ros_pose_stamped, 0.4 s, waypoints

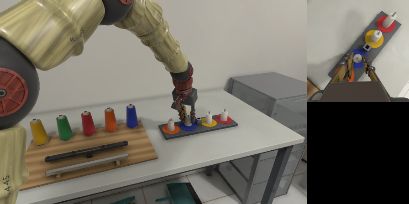R 521 -556 59, 25 -28 -92, -76 -65 -1, 29. Camera -155 -194 506, 87 -25 -43, -29 -96 -2
pose: {position: {x: 0.5207, y: -0.5563, z: 0.0594}, orientation: {x: 0.892, y: -0.409, z: 0.178, w: 0.078}}
gripper: {position: 0.0295}

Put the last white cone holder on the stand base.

pose: {position: {x: 0.5205, y: -0.5562, z: 0.0510}, orientation: {x: 0.892, y: -0.409, z: 0.178, w: 0.078}}
gripper: {position: 0.0696}
